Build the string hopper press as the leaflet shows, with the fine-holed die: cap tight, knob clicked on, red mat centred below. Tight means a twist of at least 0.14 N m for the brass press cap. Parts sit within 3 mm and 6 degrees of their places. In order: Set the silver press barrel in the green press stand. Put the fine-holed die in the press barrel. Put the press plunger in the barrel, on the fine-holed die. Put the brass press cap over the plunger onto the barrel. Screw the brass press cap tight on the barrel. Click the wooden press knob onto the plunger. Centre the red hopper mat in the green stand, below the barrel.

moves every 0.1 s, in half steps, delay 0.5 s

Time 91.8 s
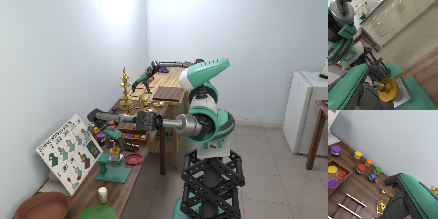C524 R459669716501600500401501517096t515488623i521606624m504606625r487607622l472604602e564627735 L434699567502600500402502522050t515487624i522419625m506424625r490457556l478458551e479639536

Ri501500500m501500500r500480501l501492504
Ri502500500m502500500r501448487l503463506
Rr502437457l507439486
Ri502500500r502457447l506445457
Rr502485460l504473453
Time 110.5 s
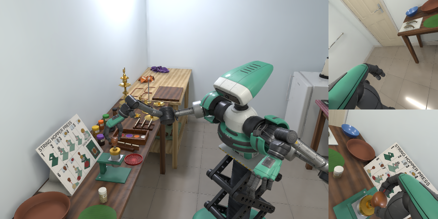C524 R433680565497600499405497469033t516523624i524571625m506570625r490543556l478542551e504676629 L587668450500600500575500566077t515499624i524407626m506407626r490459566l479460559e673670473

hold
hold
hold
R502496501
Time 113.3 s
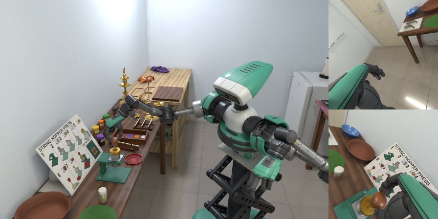C524 R433678566497600498405497470040t515519625i525574626m506573625r490543556l478542551e503675630 L587668450500600500575500566077t515499624i524407626m506407626r490459566l479460559e674670473

R561528588496488507500i500501500r500498504l501499504
R561532588496488507500l500501503e554528624
R563532583498488506500l500500501e564512625
R559532578499490504500r500501501l500500501e575490624
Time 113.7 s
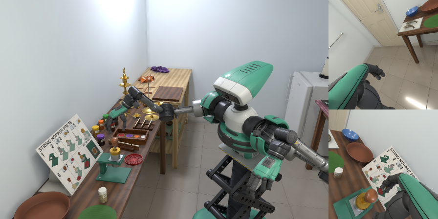C524 R440669574494600497406493466059t515509625i524583626m506583625r490541561l478540554e504675638 L587668450500600500575500566077t515499624i524407626m506407626r490459566l479460559e674670473

R548536563499492504500r500501501e577476609
R537540546499492504500e566500570
R532546536499492502500e551552526
R525560535500494500500e552586501
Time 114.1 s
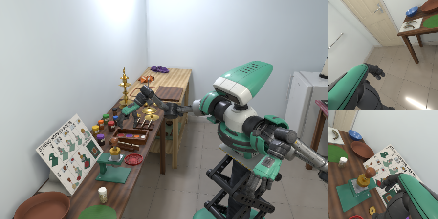C524 R453675593488599494410487458060t515509625i524584626m507584625r490539565l478539559e516681664 L587668450500600500575500566077t515499624i524407626m506407626r490459566l479460559e673670473

R518584531
R513602522500500500500
R506610511
R500608503
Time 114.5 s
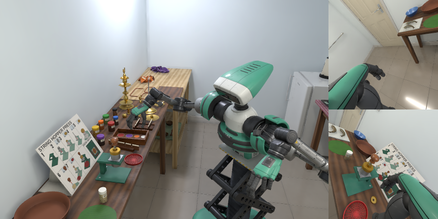C524 R462683603485599492414483453060t515509625i524584626m507584625r490540566l478539559e530684680 L588668450500600500575500566077t515499624i524407626m506407626r490459566l479460559e674670473

R500606500
R501592498
R500568500502500501500
R500540500
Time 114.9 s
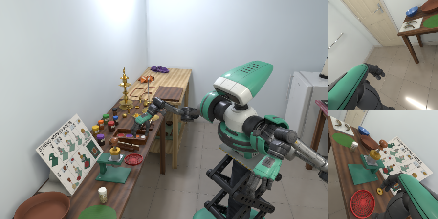C524 R465704608485598491414482452060t515509625i524584626m507584625r490540566l478539559e544701678 L588668450500600500575500566077t515499624i524407626m506407626r490459566l479460559e674670473

R500516500
hold
R501500498
hold
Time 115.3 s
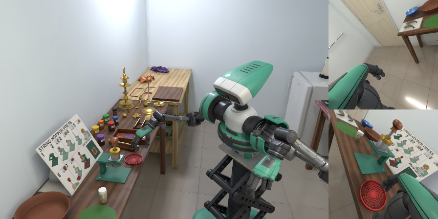C524 R465723608485598491414482452060t515509625i524584626m507584625r490540566l478539559e553707677 L587668450500600500575500566077t515499624i524407626m506407626r490459566l479460559e674670473

Rt500504500i500496500m500495500
Rt500509500i500490500m500489500
Rt500511500i500488500m500488500
Rt500510500i500488500m500488500
Rt500510500i500487500m500488500
Rt500511500i500494500m500495500
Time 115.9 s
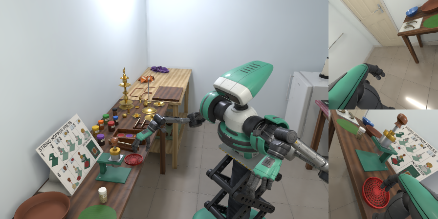C524 R465726608484598492414482452059t515510625i524583626m507584625r490540566l478539559e554708677 L587668450500600500575500566077t515499624i524407626m506407626r490459566l479460559e674670473

Rt500507500i500494500m500495500
Rt500505500m500497500
Rt500503498i499496499m500497499
Rt500502500i500499500m500498500
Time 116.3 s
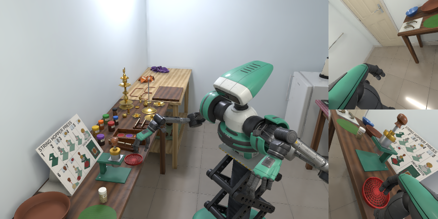C524 R465726608484598492414482452031t515522625i524568626m507568625r490540566l478539559e554708677 L587668450500600500575500566077t515499624i524407626m506407626r490459566l479460559e674670473

R500506500t500501500
R502520501
R502532501
R503538500
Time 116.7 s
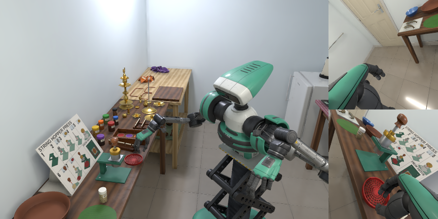C524 R465726608484598492414482452018t515530625i524562626m507563625r490540566l478539559e554708677 L587668450500600500575500566077t515499624i524407626m506407626r490459566l479460559e674670473

R503538500
R502530501
R502518501
R502508501
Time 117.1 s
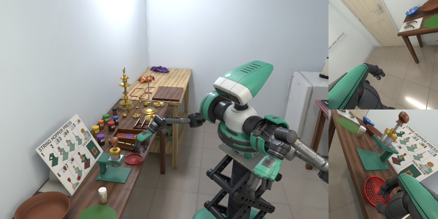C524 R465730608484598492414482452017t515531625i524563626m507562625r490540566l478539559e555709677 L587668450500600500575500566077t515499624i524407626m506407626r490459566l479460559e674670473

R500506500
hold
hold
Rt500505500i500493500m500495500
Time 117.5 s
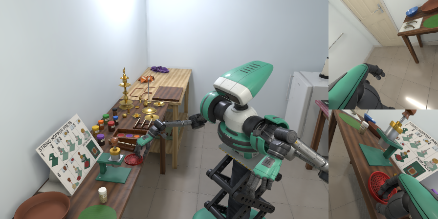C524 R465735608484598491414482452016t515531624i524563626m507562625r490540566l478539559e558710676 L588668450500600500575500566077t515499624i524407626m506407626r490459566l479460559e674670473

hold
Ri500493499m500495500
Rt500505500i499493499m500495500
Rt500504500m500495500
Rt500502500i500497500m500494500
Rt501503499i500499499m500499499
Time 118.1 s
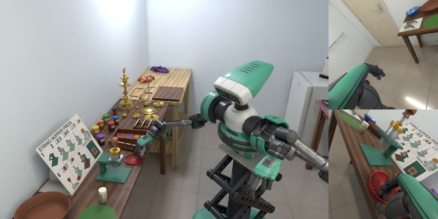C524 R466736608484598492414482452011t515533624i524560626m507560625r490540566l478539559e558710676 L588668450500600500575500566077t515499624i524407626m506407626r490459566l479460559e674670473

Rt501508497i499497498m499498498r500500498l501500498
Rt501512496i498495498m499496497r500500497
Rl501501497
R500492500i499494498m500495497r500500497
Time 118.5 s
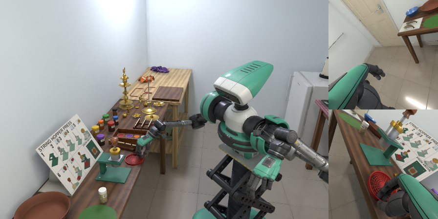C524 R465736608484598491414482452001t515537625i524553626m507553626r490540566l478539559e558710676 L588668450500600500575500566077t515499624i524407626m506407626r490459566l479460559e674670473

R500472500r500500497l501500498
R499450502l500500498
R500436500r500500497l500500498
R501430498
